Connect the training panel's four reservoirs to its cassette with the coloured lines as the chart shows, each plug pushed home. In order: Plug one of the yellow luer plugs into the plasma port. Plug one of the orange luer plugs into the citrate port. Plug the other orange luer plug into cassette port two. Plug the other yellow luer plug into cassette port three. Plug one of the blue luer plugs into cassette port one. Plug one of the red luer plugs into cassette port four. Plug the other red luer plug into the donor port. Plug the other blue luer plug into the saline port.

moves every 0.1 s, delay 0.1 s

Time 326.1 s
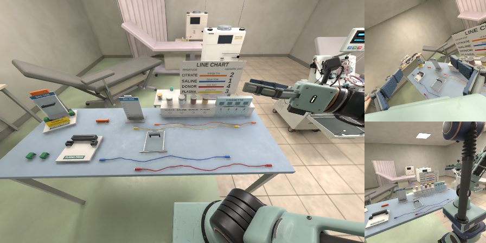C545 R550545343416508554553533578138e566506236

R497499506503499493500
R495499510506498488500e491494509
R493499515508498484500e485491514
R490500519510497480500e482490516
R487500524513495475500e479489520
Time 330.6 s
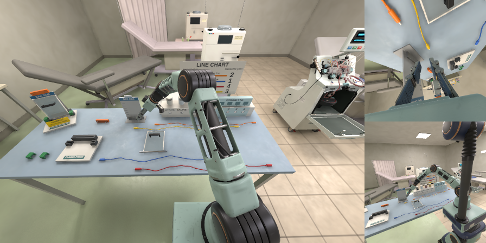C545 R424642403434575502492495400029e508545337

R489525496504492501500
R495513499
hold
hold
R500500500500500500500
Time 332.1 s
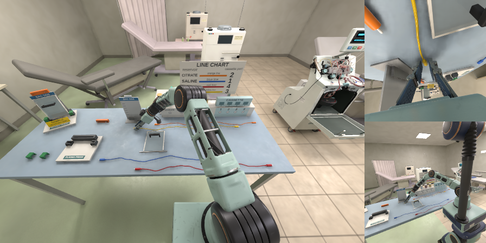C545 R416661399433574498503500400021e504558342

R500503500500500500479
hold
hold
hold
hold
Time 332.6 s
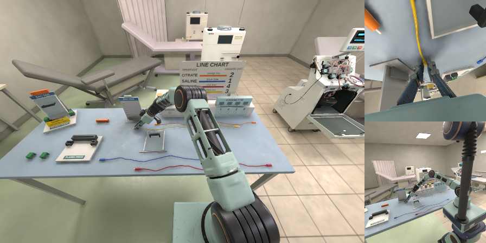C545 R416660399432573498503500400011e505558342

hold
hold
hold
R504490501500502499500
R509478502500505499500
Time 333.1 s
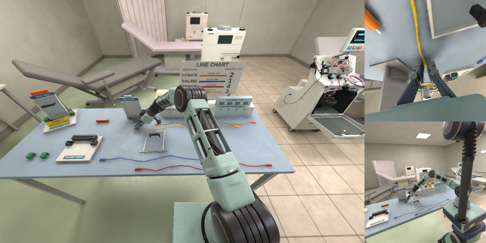C545 R416660399432573498503500400011e505558342

R522471502500510499500
R536473502500514498500
R546477502499517498500
R549481503499517498500
R550485504499517498500e522468481
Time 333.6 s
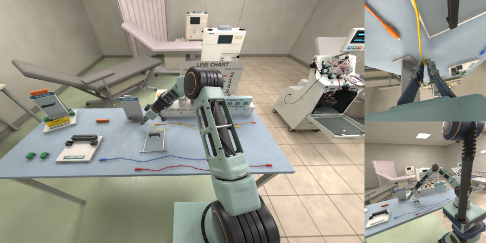C545 R431647400435575513481500402011e515539335

R551486503499517498500
R551488503499517498500
R552490504499517498500
R553492504499518499500
R553493503499518499500
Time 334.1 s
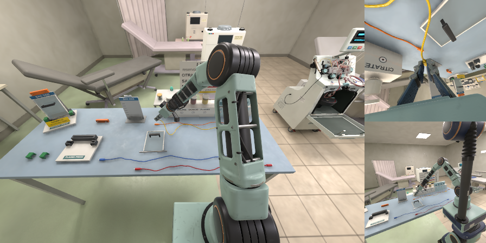C545 R462639402447578534447501415011e531522323

R552495503499517500500
R552497504500517500500
R553500504500517500500
R550503503500516500500
R550506503500516500500
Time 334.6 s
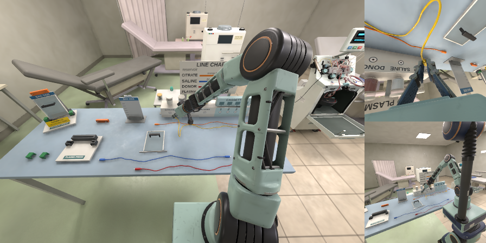C545 R488637404459578548424500435011e546518318

R552506503501517501500
R553506504501518501500
R553507505502518501500
R552509506502517501500
R553510507502518501500e534521492
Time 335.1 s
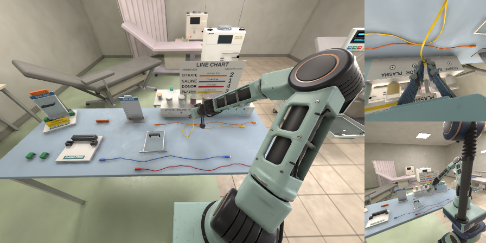C545 R520641406478576561406500466011e579530313

R549510510502517500500e526520496
R543510515502516500500e519520501
R529509520502513500500
R514508523502510500500
R505505519501507499500
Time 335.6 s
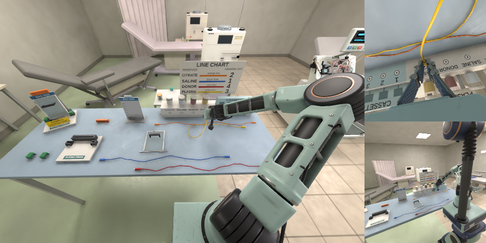C545 R541646414495574567400499494011e587540315

R501502511
R500500504
hold
hold
hold
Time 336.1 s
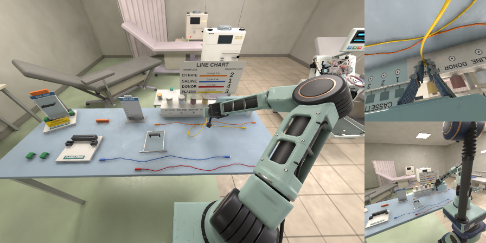C545 R542647419499574568400500498011e586541317

hold
hold
hold
hold
hold
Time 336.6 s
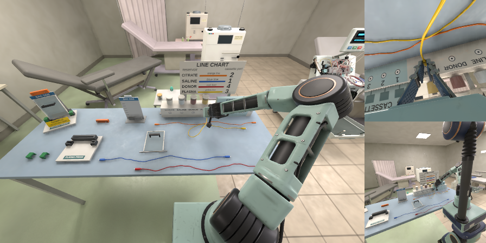C545 R542647419499574568400500498011e586541317

hold
hold
hold
hold
R498502503
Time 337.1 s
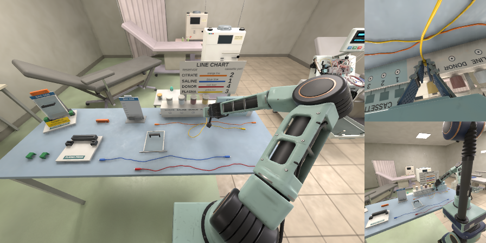C545 R542647419499574568400500498011e586541317

R497504505
R497503504
hold
hold
hold
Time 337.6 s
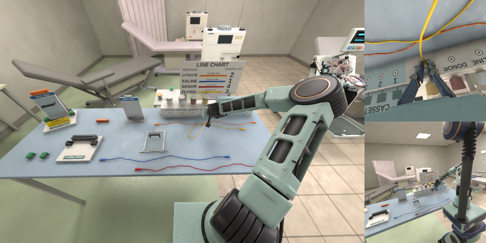C545 R541649420499574568400500498011e585542319

hold
hold
hold
hold
hold
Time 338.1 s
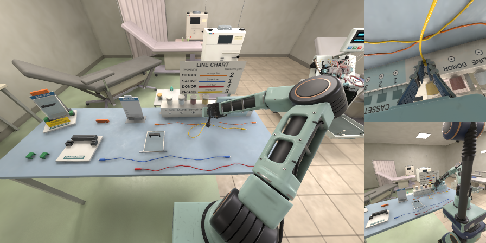C545 R541649420499574568400500498011e585542319

hold
hold
hold
hold
hold
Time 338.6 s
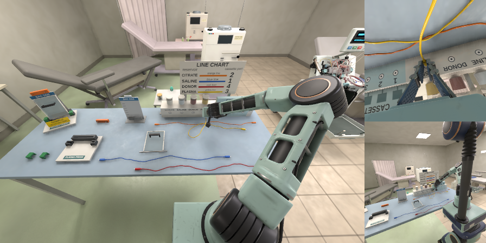C545 R541648420499574568400500498011e585542319

R501501502
R501501504
R500502505
R500501506
R500500507501500500500
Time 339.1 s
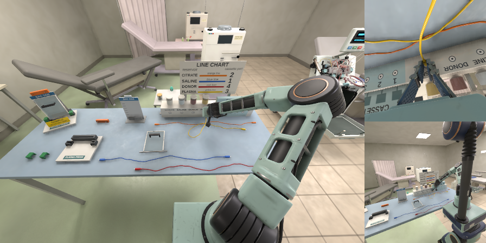C545 R541649422499574568400500498011e584543320

R500499506e502505502
R500498508502500500500
R501498511
R501497513
R501497515503500500500
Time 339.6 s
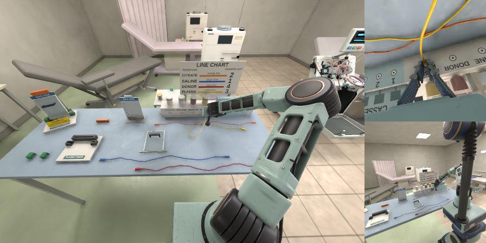C545 R541649424499574568400500498011e583543322

R501497516504500499500
R501496516
R501496517504500499500
R501496516
R501497511503500500500
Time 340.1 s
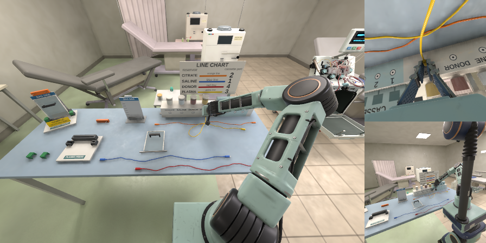C545 R541649425499574568400500498011e583544323

R500498506502500500500
R500499502501500500500
R500500498500500500500e503502498
R500500497
hold
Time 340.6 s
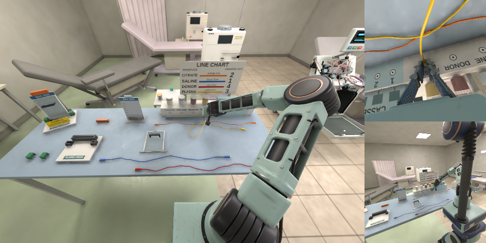C545 R541649424499574567400500498011e584543321

hold
hold
R500500500500500500500
hold
hold
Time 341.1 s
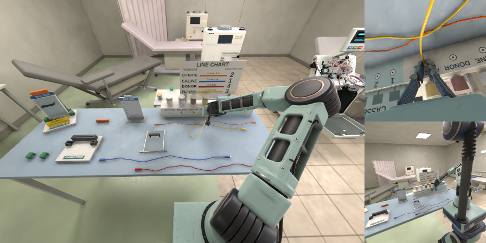C545 R541649424499573568400500498011e584544321

hold
R500500499500500500519
hold
hold
hold
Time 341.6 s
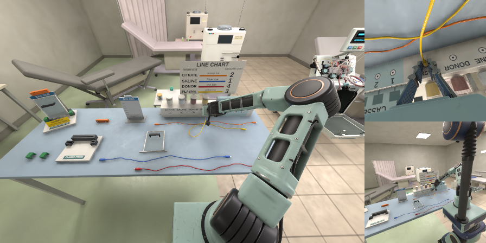C545 R541649424498573568400500498023e584544321

R500499499
R499491490499499500500
R496483480499496500500
R487482479499491500500
R476486484498486500500e490478489
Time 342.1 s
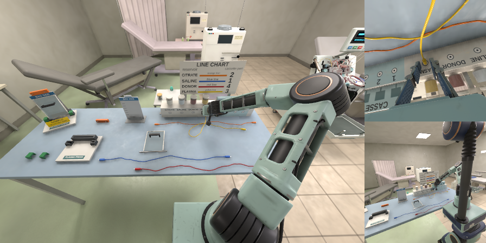C545 R540644418496574567400500493030e583536316

R469490490497483499500e483480496
R466493494497482499500
R468495496498483500500
R469497497498485500500
R471499498499486499500
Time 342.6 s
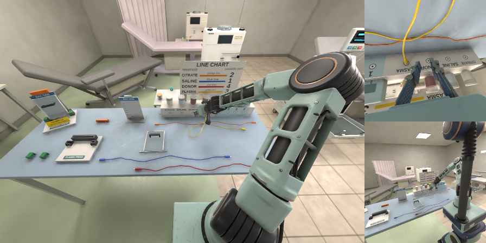C545 R525640414478577560406500465030e573527315

R471496500500486499500
R472497498499486500500
R469498497498485499500
R468501496498484499500
R466501496499483499500
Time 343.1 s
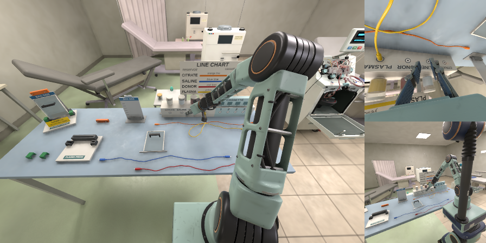C545 R507639413462578549421500438030e545519320

R465501496500482500500e484507510
R466502497500482500500e487508510
R465502497500482500500e489510512
R466504497500483501500e491512513
R466504497501483501500
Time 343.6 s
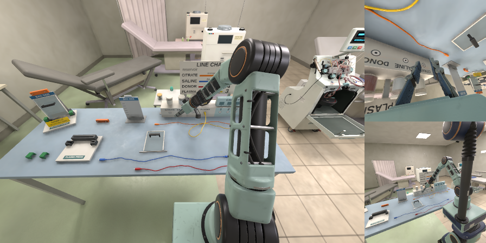C545 R487640411448579533447500416030e537524326

R466505497501483501500
R465505497501482502500
R466507497501482502500
R467509497501483502500
R468511497500483502500
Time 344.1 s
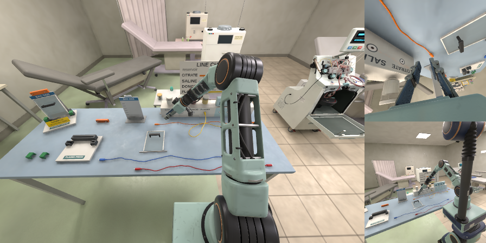C545 R468643409437577514478500402030e532535334

R471515498500483502500
R478519499501487502500
R485521499501491502500
R493514499
R498505500500499500500
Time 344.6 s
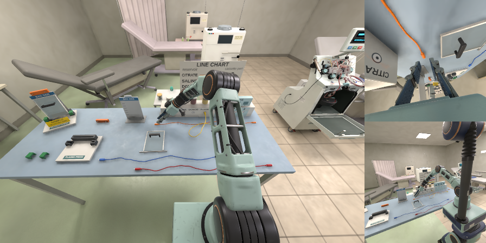C545 R456652408433575499502500400030e528548342

R500499500500500500500
R500500500
R499502501500500500492
R496508502
R492517503
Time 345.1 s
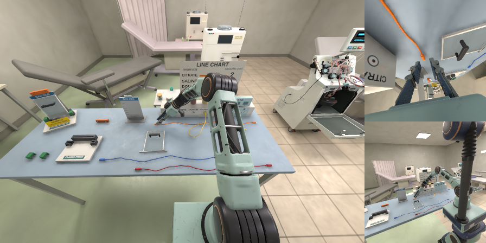C545 R455653408433575498503500400027e527550343

R492519502
R494516501
R497508501
hold
R499502500500500500478
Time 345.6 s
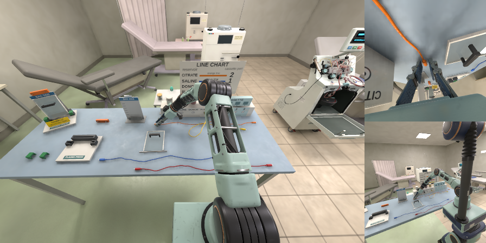C545 R452660409433575498503500400022e525555345

hold
hold
hold
hold
hold
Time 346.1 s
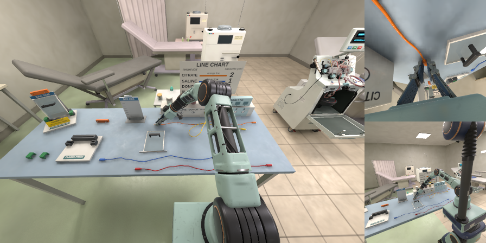C545 R452660409433575498503500400011e525555345

hold
hold
hold
hold
R501493500500503500500
R501485500500507499500e498479491
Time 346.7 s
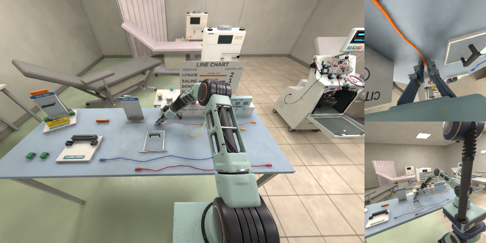C545 R452660409433575498503500400011e526554344

R502482500500512498500
R503485500500516498500
R505489500499518498500
R507490499499518498500
R508491499499517498500
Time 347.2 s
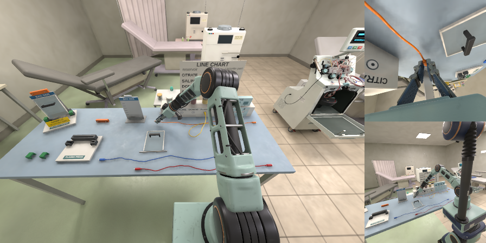C545 R454652409438577516475500403011e526539337

R510492499499518498500
R510494498499518498500
R510494498499518499500
R511495498499518499500
R512496498500518499500
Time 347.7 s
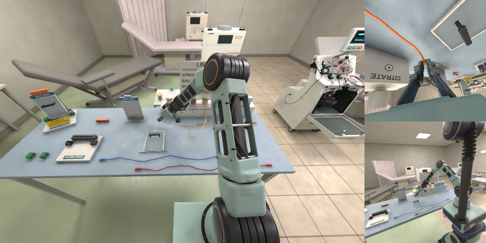C545 R459649408448579533447500415011e526530331

R512497498500518500500
R513498499500518501500
R513498499500518501500
R512498500500518500500e524506504
R512498501501518500500e517506504
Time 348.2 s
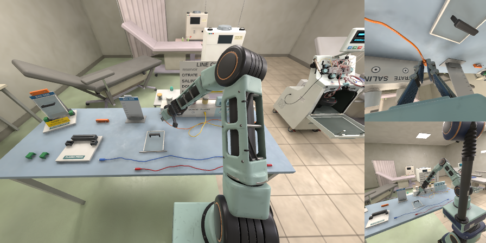C545 R466647407462579549421500439011e535528329

R512498503501518501500
R511499506502518501500
R509500509502518501500
R505501511502518501500
R503502512502518500500
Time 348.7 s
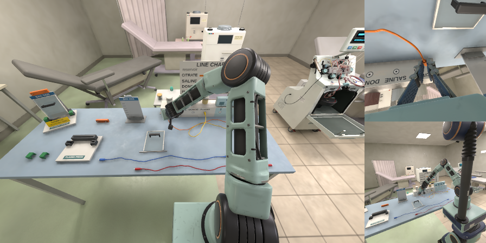C545 R473646410482577562404500473011e537531332

R501503513502517500500
R500503513502516500500
R501502510501510500500e491510507
R500501506
R501500503
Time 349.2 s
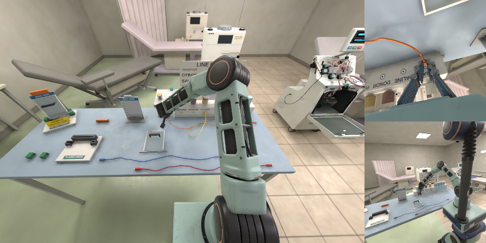C545 R473647416499575566400500498011e530535335

hold
hold
hold
R501502502500501500500
R502503504
R502503505
